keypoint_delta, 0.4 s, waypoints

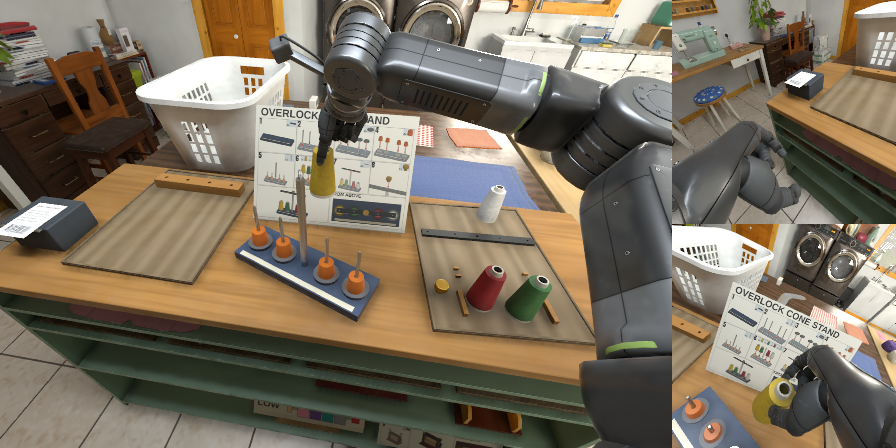R -14 265 513, -25 97 4, 19 1 98, 21, tips 15 22 124, 15 72 125, 7 45 62, -10 42 56, -22 41 51. L -522 404 169, 29 88 37, 79 0 -62, 26, tips 15 -19 124, 15 -75 126, 7 -43 74, -10 -41 66, -21 -39 60. Base. Head -22 36. Camera 1336, 2 66 75, 100 -3 0

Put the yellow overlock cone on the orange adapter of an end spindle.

R347529492503500514495499484t501511498i501488497m500500500r500499500l500500500 L499500500504500497497500503t500500500i500500500m500500499r500500500l500500500 B500500500
